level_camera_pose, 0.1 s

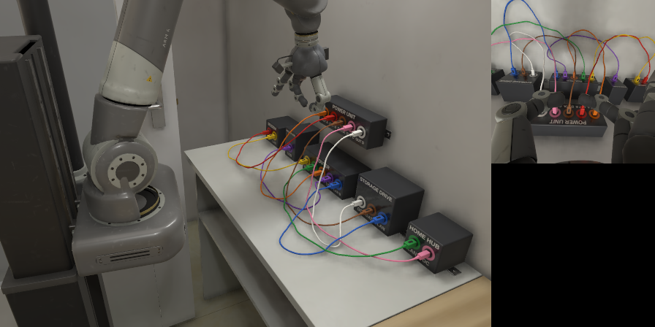R 172 371 1028, 11 99 9, -46 -3 89, 22, tips 0 -26 158, 30 125 157, 0 19 160, -30 123 159. Camera 648, 0 47 88, 100 0 0
R543593507511599509454497589022t500500500i500500500m500500500r500500500

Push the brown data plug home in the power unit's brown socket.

R547594509512599510454496589018t500504500r500502498
